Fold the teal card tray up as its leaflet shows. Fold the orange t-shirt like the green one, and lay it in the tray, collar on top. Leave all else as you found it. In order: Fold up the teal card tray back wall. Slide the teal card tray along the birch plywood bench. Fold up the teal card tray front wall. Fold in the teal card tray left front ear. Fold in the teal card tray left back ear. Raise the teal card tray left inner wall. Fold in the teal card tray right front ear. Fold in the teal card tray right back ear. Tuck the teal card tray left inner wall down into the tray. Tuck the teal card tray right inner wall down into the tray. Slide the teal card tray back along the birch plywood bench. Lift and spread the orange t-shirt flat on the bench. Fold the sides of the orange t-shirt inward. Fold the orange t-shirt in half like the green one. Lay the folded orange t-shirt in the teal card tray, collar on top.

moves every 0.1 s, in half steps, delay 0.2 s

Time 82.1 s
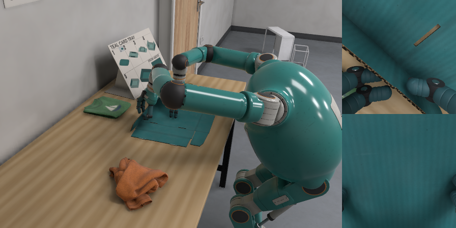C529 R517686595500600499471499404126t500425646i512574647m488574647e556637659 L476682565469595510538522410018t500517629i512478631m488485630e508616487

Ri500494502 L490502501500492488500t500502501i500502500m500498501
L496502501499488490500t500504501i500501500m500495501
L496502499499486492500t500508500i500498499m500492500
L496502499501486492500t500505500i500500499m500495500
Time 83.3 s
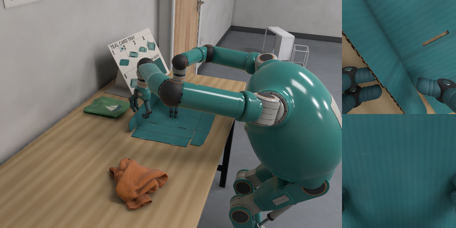C529 R517686595500600499471499404126t500425646i512574647m488574647e556637659 L473680565488599504565511425039t500528629i512471631m488473631e507618494

L500468502499486496500
L498468502501486496500i500502500
L498482502501490496500
Li500501501
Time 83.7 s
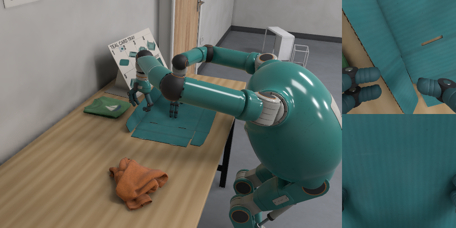C529 R517686595499600499471499404126t500425646i512574647m488574647e556637659 L474672566491600503573508432039t500528629i512472630m488473631e508613496

hold
hold
L489510509500490498500
L482520518499478494500
Ri500494502 L481524522499474492500
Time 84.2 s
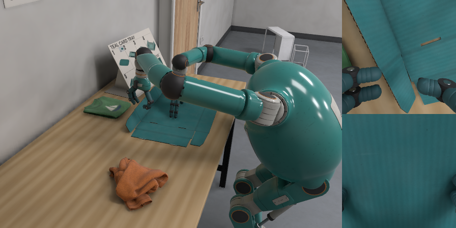C529 R517686595499600499471499404126t500425646i512574647m488574647e556637659 L474670566492600503575507434038t500528629i512473631m488473631e508613496

L481524522499474492500
L481524520499474492500
L483524520499476494500
L492522513499480496500
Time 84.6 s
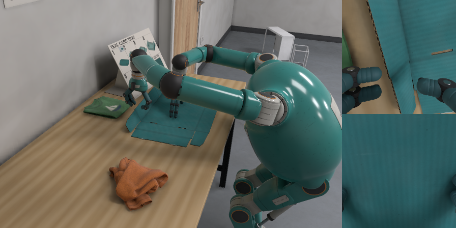C529 R517686595499600499471499404126t500425646i512574646m488574647e556637659 L470675570497600501586503449038t500528629i512473631m488473631e508616504

L503520506500484498500
L510520503500488500500
L510522501500488500500
L510522501500488500500
